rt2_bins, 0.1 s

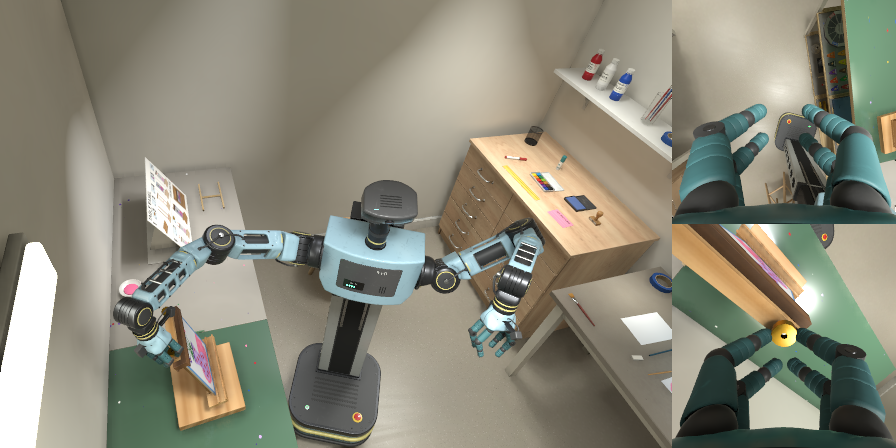R 475 -519 412, -5 21 -98, 28 94 18, 21, tips 18 -19 131, 19 19 131, -19 11 129, -19 -9 128. L 340 335 552, 31 0 -95, 26 -96 9, 36, tips 19 26 131, 19 -26 131, -19 -26 131, -19 26 131. Base. Camera 1033 -101 1589, -71 -2 -70, -15 98 12

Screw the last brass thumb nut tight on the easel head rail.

0 126 126 127 123 135 92 243 128 129 127 128 128 128 128 128 128 128 128 128 128 128 128 128 128 128 172 128 128 128 128 128 128 128 128 128 128 128 128 128 128 128
